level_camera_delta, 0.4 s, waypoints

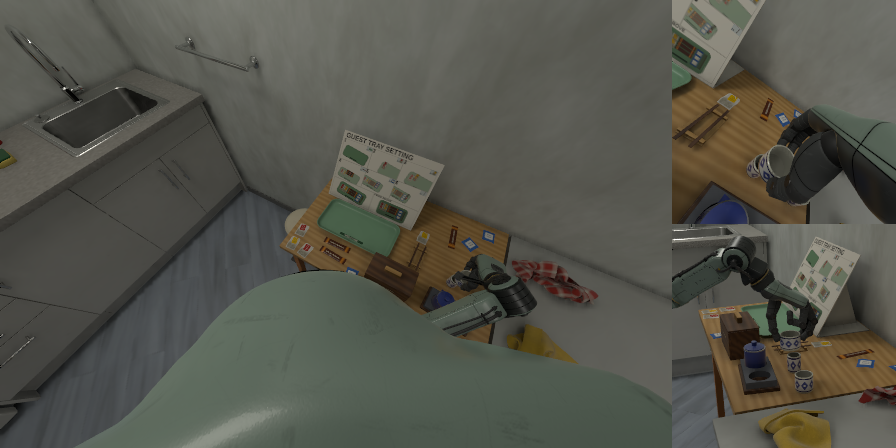R 447 741 241, 1 100 1, 56 -1 83, 50, tips 20 19 149, 31 89 150, 8 89 150, -13 50 72. Base. Camera 858, 0 85 52, 100 0 0

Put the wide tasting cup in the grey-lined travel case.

R493519409499500500485t499506500i500497499m500498499r500499501 B500500500
